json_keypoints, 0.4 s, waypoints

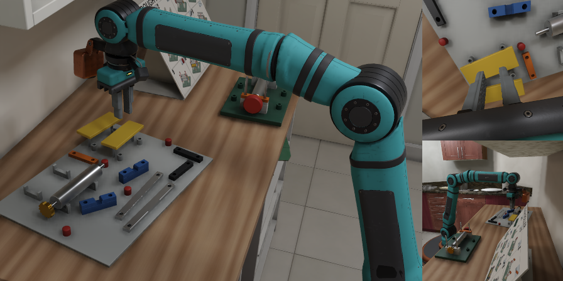R 794 25 132, 0 -1 -100, 14 99 -1, 21. Camera 91 934 807, 38 -74 -55, -87 -49 6
{"arm": {"points": [793.7, 25.7, 252.5, 790.7, 4.3, 132.6, 796.7, 45.2, 132.3]}}

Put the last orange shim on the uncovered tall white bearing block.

{"arm": {"points": [829.9, 97.7, 200.6, 831.0, 76.5, 80.7, 828.8, 117.8, 80.5]}}
